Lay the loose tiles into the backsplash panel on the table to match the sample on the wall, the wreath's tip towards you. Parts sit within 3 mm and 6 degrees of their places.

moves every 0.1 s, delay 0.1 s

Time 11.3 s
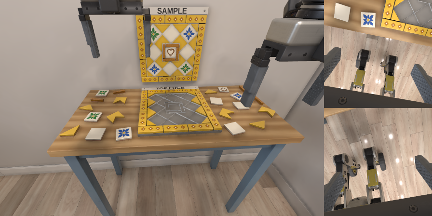C536 R551535301500600500600500503110e609492258 L475523333500600500600500504110e430481278 E498536

hold
R500498500 L500498500
R500493500e500493500 L500493500e500493500
R500486500e500485500 L500486500e500485500
R500480500e500480500 L500480500e500480500
R500476500e499479500 L500476500e501479500
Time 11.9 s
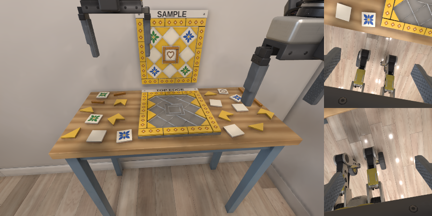C536 R551534301500600500600500503110e608492258 L475522333500600500600500504110e430481278 E498536

R500476500e499479500 L501476500e502479500
R500477500e499479500 L501477500e501479500
R500479500e500479500 L500479500e500479500
R500480500e500479500 L499480500e499479500
R500481500e500480500 L499480500e499479500
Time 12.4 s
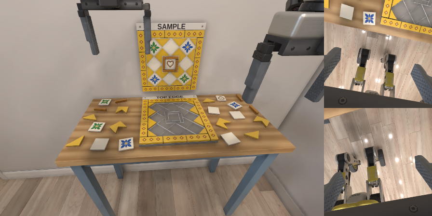C536 R551533301500600500600500504110e608491258 L475521333500600500600500503110e431481278 E498536

R500479500e500479500 L500479500e500479500
R500479500e500479500 L500479500e500479500
R500479500e500479500 L500480500e500479500
R500480500e500479500 L500480500e500479500
R500481500e500480500 L500480500e499480500
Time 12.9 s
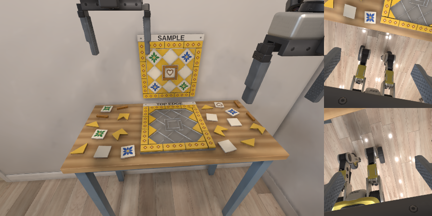C536 R551533301500600500600500503110e608491258 L475521333500600500600500504110e431481278 E498536

R500484500e501481500 L500484500e498481500
R500490500e501486501 L500491500e498485500
hold
R500500500
hold
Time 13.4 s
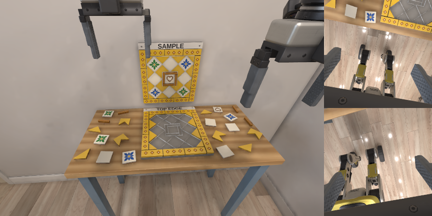C536 R551535301500600500600500503110e609492258 L475523333500600500600500504110e430481278 E498536

hold
hold
B501500498
B504500490
B509500477
L501500501 B515500464
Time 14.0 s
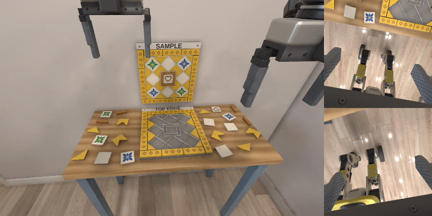C536 R551535301500600500600500503110e609492258 L475523333500600500600500504110e430481278 E498536

L502500501 B520499452
R501500500 B524498442
B527498435
B529498429
B530498426
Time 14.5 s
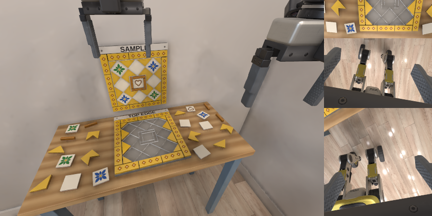C536 R552535300500600500600500503110e609492258 L475523333500600500600500504110e431481278 E498536

R501500500 B530498426
L501500500 B529498428
B527498432
B524499439
B521499448
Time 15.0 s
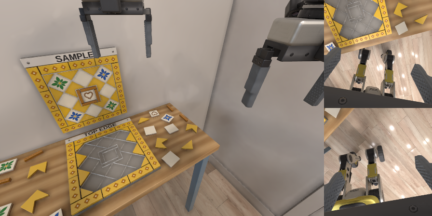C536 R552535300500600500600500504110e609492258 L475523333500600500600500504110e431481278 E498536

R499500500 L499499499 B517499459
B511500472
B506500486
R498499499 L498499498 B502500499
B503500512
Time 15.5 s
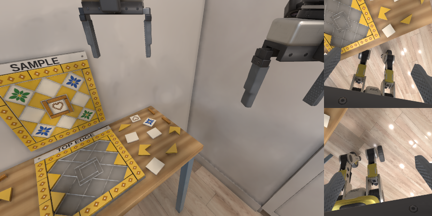C536 R551535300500600500600500504110e609492258 L475523333500600500600500504110e430481278 E498536

B507500525
L499501501 B512500537
R499500502 L498501502 B516501548
R499500501 B518501558
B520501565
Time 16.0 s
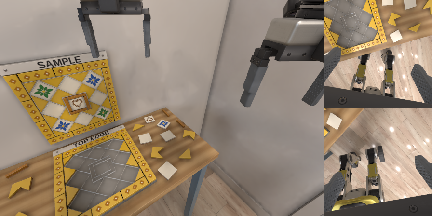C536 R551535301500600500600500504110e608492258 L475523333500600500600500504110e430481278 E498536

B522501571
L500500500 B524502574
R499500501 B524502576
B523502574
B521501571
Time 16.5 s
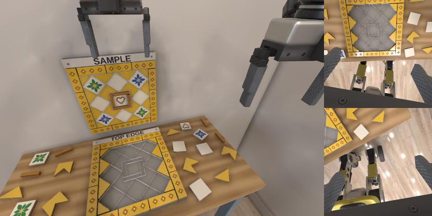C536 R551535301500600500600500504110e608492258 L474523333500600500600500504110e430481278 E498536

B520501565
B518501557
B515501547
R501500499 B511501537
B507500525
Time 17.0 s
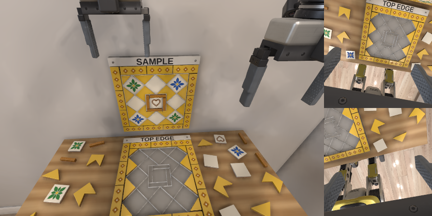C536 R551535301500600500600500503110e609492256 L474523333500600500600500504110e431481278 E498536

L501500499 B503500512
R501500499 L502500499
hold
hold
L500500501
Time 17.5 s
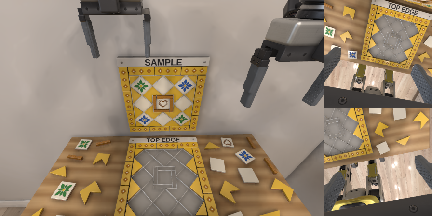C536 R551535301500600500600500504110e608492258 L475523333500600500600500504110e430481278 E498536

hold
hold
hold
E501511
E503531
E505550
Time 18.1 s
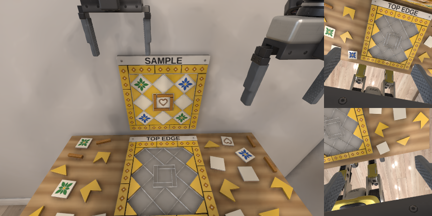C539 R552534301500600500600500503110e609491258 L475522334500600500600500503110e431480279 E498538

E505553
E503537
hold
hold
hold
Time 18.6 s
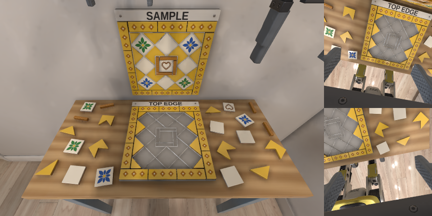C549 R553529302500600500600500501110e609486259 L477517337500600500600500501110e431476282 E499549

hold
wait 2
R501502500500500500460 L499502500500500500460
R503505500500502500460 L498506500500500500460
R510515501500505500476 L493518501500501500460
R517526502500508500500 L487530501
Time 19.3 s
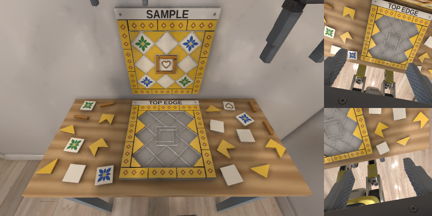C549 R554531302500600500600500499070e611488258 L477519337500600500600500501068e429476283 E499549

R524538502500511500500 L481543502500501500500
R528546502500514500500 L478552502500501500500e475513503
R531548502500515500500e521537489 L477556502500501500500e477515504
R531548502500515500500e519541488 L477556502500502500500e478518505
R531549502500515500500e516540486 L477556502500502500500e476526508
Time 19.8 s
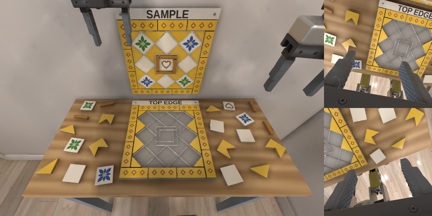C549 R568554303500600500597500476068e621507253 L465545338500600500600500499068e416484285 E499549

R531549503500515500500e513537485 L477556502500502500500e477530508
R531548503500515500500e510532484 L477555502e479531507
R531548502500515499500e507527484 L477555502500501500500e480534507
R531548502500515499500 L477555503500502500500
R531548503501515500500 L476556503e484535504
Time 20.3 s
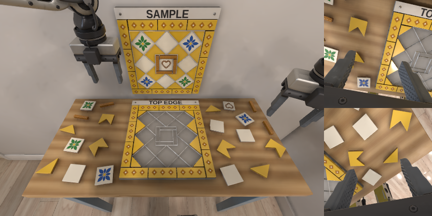C549 R585581304500600499586500449068e626523244 L453576339500600500600500496068e405502289 E499549

R531549503501515500500 L476557502500502500500e486536503
R530549502500514500500 L477556502e490535503
R526546502500512500500 L480552502501501500500e491534501
R522540502500510499500e499506505 L484546502501501500500e494531502
R515530501501507499500e498506504 L489534501
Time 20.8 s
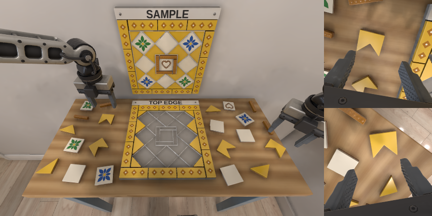C549 R601607305500600500570500429068e627527243 L441606340500600500600500493068e400521290 E499549

R509520501501505500500e498504503 L493522501
R504509501e499501502 L497510500
Re499500500
hold
hold
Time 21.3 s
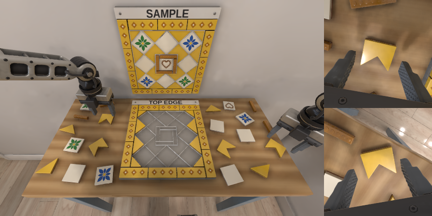C549 R605614306500600500566500425068e627528244 L438614341500600500600500492068e400524291 E499549

R500507499
R500514499
R500516500
R500513500
R500509499
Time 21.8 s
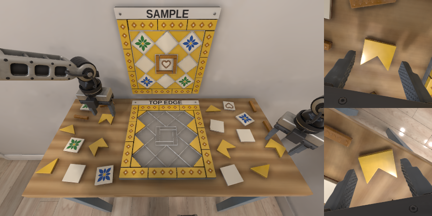C549 R605620306500600500566500425068e626528247 L438614340500600500600500492068e400524291 E499549

R500505500
hold
R500501500
hold
hold
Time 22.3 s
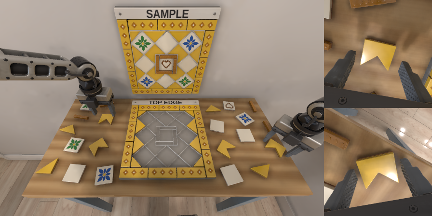C549 R605622305500600500566500425068e626529248 L438614341500600500600500492068e400524291 E499549

R500499500500500500460
R500499500500500500460
R500500501500500500460
R500500501500500500490
R499498500500500500490
R498490500500501500490
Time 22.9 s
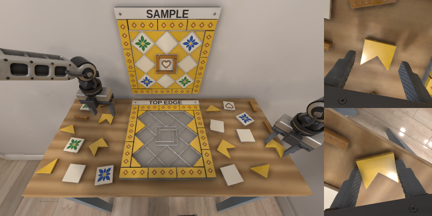C549 R605621306500600500566500425054e626529248 L438614341500600500600500492068e400524291 E499549

R494480500500503500500
R481478500500509500500
R466480500500516500500
R451486500499523500500
R441492501500528500500
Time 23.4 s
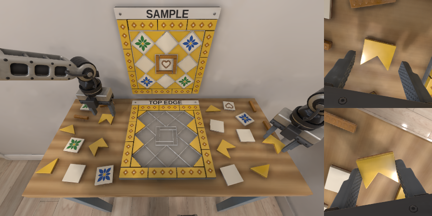C549 R594612306500600500551500414054e625527250 L438614341500600500600500492068e400524291 E499549

R438497500500530500500
R437499500500530501500
R437500500500531501500
R437500501500531500500
R437500500500531500500e465502548
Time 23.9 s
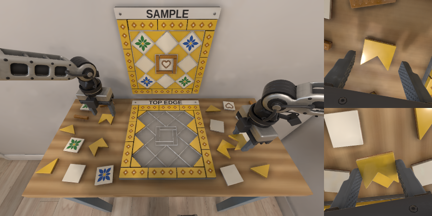C549 R560611306500600500498500400054e614528274 L438614341500600500600500492068e400524291 E499549

R438500500500531501500e459505545
R438501501500531501500e456507541
R439502500500530501500
R446503500500527500500
R456506500500522500500
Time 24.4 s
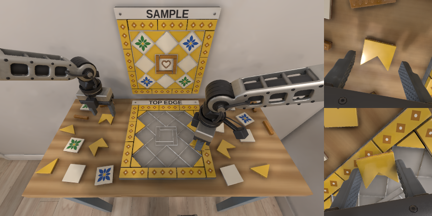C549 R526611306500600500445500416054e590532295 L438614340500600500600500492068e400524291 E499549

R469507501501515500500
R482506501501509501500
R492504500500504501500
hold
hold
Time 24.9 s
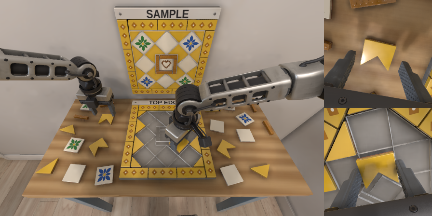C549 R514614307500600500429500429054e582536299 L438614341500600500600500492068e400524291 E499549

hold
R500504500 L500508500500501500500
R500508500500501500500 L500515500
R500509500 L500516500
R500508499 L500513500
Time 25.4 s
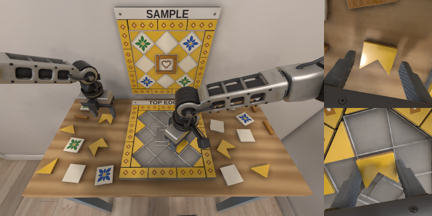C549 R514617307500600500429500430054e582537299 L438619340500600500600500491068e401527291 E499549

R500506499 L500509500
R500503500 L500506500
hold
hold
hold
R500501500500500500514 L500500500500500500460
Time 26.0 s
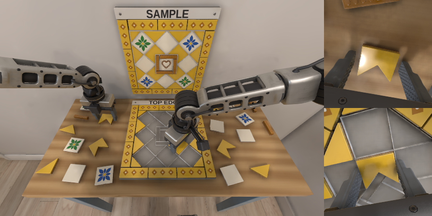C549 R514619307500600500429500430054e581538299 L438622341500600500600500491068e401528292 E499549

L500500500500500500460
L500500500500500500460
hold
hold
L500500500500500500490
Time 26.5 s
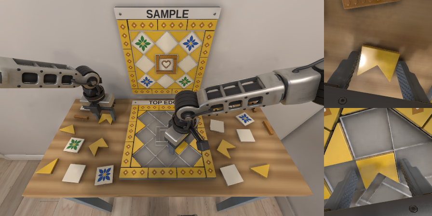C549 R514619307500600500429500430068e581539299 L438622341500600500600500491054e401528292 E499549

R501495500 L501494500500500500490
R503488500 L503484499500499500490
R511484500500499500500 L513477497500493500500
R523485499500498500500 L529478494500486500500
R537488499500497500500e534485484 L546483491499479500500
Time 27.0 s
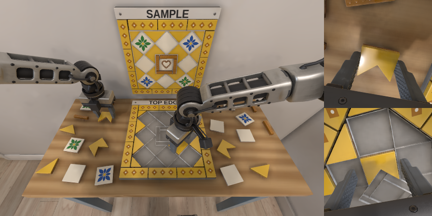C549 R517614307500600500429500429068e587535297 L443615340500600500600500499054e402524292 E499549

R548492499500496500500 L559489488499473500500
R553497498500496500500 L566495487500470500500e540492519
R555500498500496500500 L568499487500468500500
R551503499500496500500 L562503487500470500500
R543506499500496499500 L553506488500474499500
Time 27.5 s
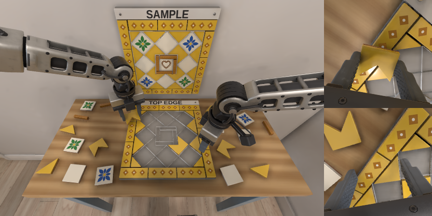C549 R544611306499600500435500424068e609530280 L476611333500600500587501549054e424522302 E499549

R532507499500497499500 L540507492501480499500
R521507499 L526507495500487500500
R512505499 L514505498500493500500
L505502500
hold
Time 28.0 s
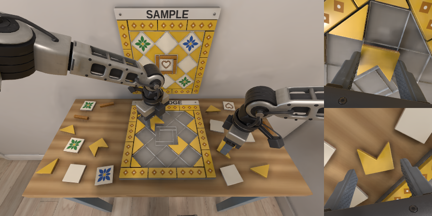C549 R557614305500600500437500422068e615531272 L492615329500600500571500571054e434524304 E499549

hold
hold
R500508501500499500500 L499505499
R500515501 L499509499
R500516501 L500510499
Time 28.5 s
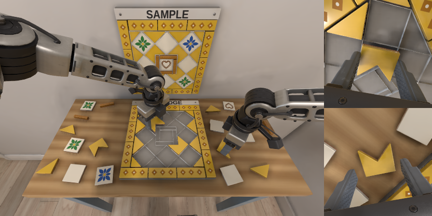C549 R557618305500600500438500422068e614532273 L491617329500600500571500571054e434525304 E499549

R500513501 L500507500
R500509500e496500505 L499505500
R500505500e499499502 L500504500
R500502500 L500502500
hold
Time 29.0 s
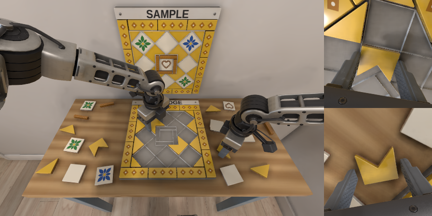C549 R557622305500600500438500422068e613533275 L491619329500600500571500571054e435527304 E499549

hold
hold
R500500500500500500460 L500501500500500500514
R500500500500500500460
R500500500500500500460
R500500500500500500490
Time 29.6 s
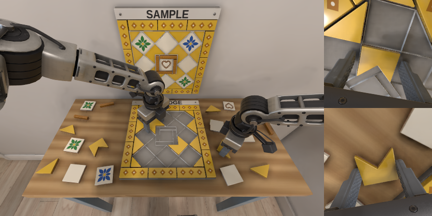C549 R557622305500600500438500422054e613533274 L491619329500600500571500571068e435527304 E499549

R499494500500501500490 L499495500
R498484501500502500490 L498488499
R493478504500508500500 L491483496
R485478508500517500500 L482483492500501500500
R476483513499526500500 L471487489
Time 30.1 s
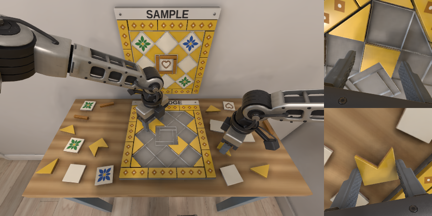C549 R555615306500600500431500428054e613531276 L488614328500600500571500570068e429522303 E499549

R469489517500534500500e478498526 L462492485500502500500e465484490
R465494519500538500500e473500528 L458496483e463486487
R465497519500539500500e471504527 L457499482499502500500e462492485
R465500519500540500500e470506524 L457500482e458502481
R464500519500540500500 L457500483500502500500e456506477
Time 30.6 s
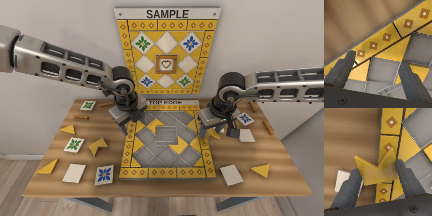C549 R540611315500600500402500478054e602531287 L470611320500600500573500568068e413517298 E499549

R464500519500540500500 L457501483e456511473
R465501519501540500500 L457502483500502500500e457511469
R468503518501537500500 L460504483e462513468
R472506515500532500500 L466506485499501501500e473511474
R479507511500524500500 L474507490499501501500
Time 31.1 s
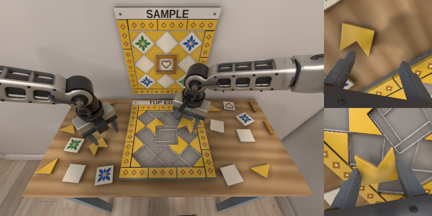C549 R519612326500600500416500555054e581536300 L445612310501600500575499566068e387523280 E499549

R486507507501515501500 L484507493
R493505504501508501500 L492505496
R498502502 L497502499
hold
R500500500500500500500
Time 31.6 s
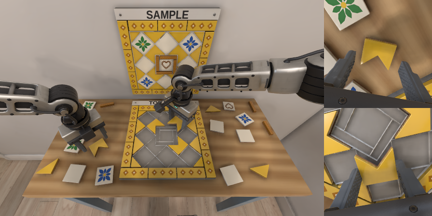C549 R514615329500600500429499571054e577538301 L438615308500600500576500565068e384524276 E499549

hold
R500502500 L500504500
R501506500 L500510501
R501509500 L500515501e501512502
R500509500e500505499 L500514500e500514500
R500507500 L500511500e499510499
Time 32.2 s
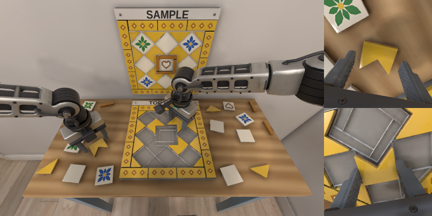C549 R514617329500600500429500571054e577539300 L438619308500600500576500565068e384528277 E499549

R500504500 L500507500
L501504500
L501501500
R500500500
hold
L500500500
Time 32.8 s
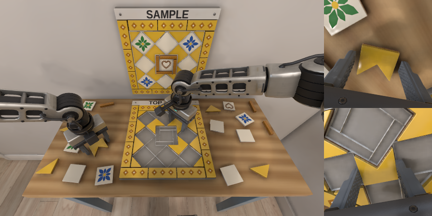C549 R514619329500600500429500571054e576541300 L438622308500600500576500565068e385530277 E499549

R500500500500500500510 L500500500500500500460
R500500500500500500508 L500500500500500500460
L500500500500500500460
L500500500500500500490
R501496500 L500494500500500500490
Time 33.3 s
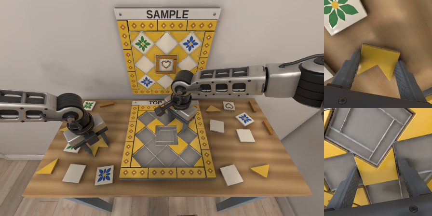C549 R514619329500600500429500571062e576541300 L438622308500600500576500565054e385530277 E499549

R503488501500501500500 L502484500500499500490
R510483505500505500500 L509478500501492500500
R522484510500510500500 L518479500500483500500
R534488516500514500500 L529483500500475500500
R544492521499519500500 L538489499500467500500
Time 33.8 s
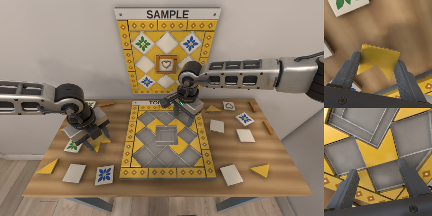C549 R521613332500600501437499578062e581537299 L444613308500600500563500578054e385527278 E499549

R550496523499521500500 L542495499500463500500e528503527
R552499524500522500500 L543499499500461500500e531504527
R551500524500522500500 L543499499500461500500e532505525
R551501524500522499500 L543500499500461499500
R551501524500522499500 L543501500500461499500
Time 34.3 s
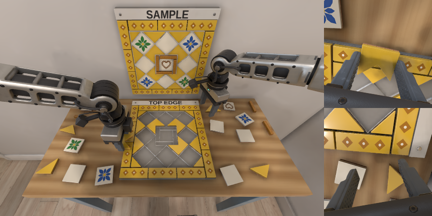C549 R551611346500600500477500597062e595536292 L469611307500600500491500600054e404530293 E499549

R551501524500522500500 L543501500500461500500
R548503522500520500500 L540503499500463500500
R541506519501517500500 L535505499500468500500
R530507514501513500500 L526506499500476500500
R519507509500509499500 L517507499500485500500
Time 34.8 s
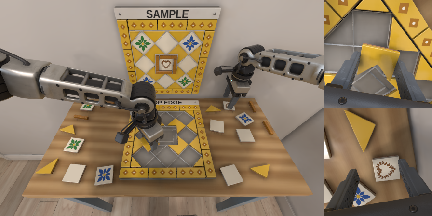C549 R575613357499600500512500599062e596538291 L489613307499600499435500576054e421536300 E499549

R510505505500505499500 L508505500501492499500
hold
L500500500
hold
hold
R501507500 L501504500
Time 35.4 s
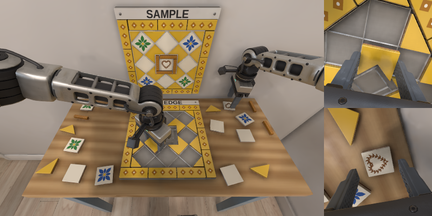C549 R577614358500600500516500599062e596539291 L491614307500600500430500571054e423537301 E499549

R501514500 L501509500
R500516500 L500510500
R500513501 L500508500
R500509500 L500506500
R500505500
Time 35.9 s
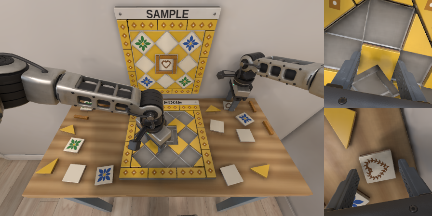C549 R578621358500600500516500599062e594542292 L492618307500600500430500571054e424540301 E499549

R500502500 L500501500
hold
hold
hold
R500500500500500500460 L500500500500500500510
R500500500500500500460 L500500500500500500508
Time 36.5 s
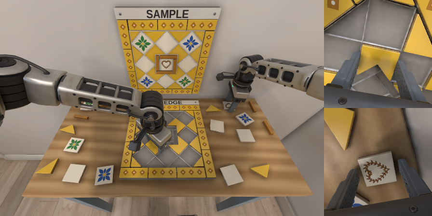C549 R577622358500600500516500599062e593542292 L492619307500600500430500571056e424540301 E499549

R500500500500500500460
R500500500500500500490
R500494500500499500490 L499496500
R498484499500498500490 L497489499
R493478497500491500500 L491484498
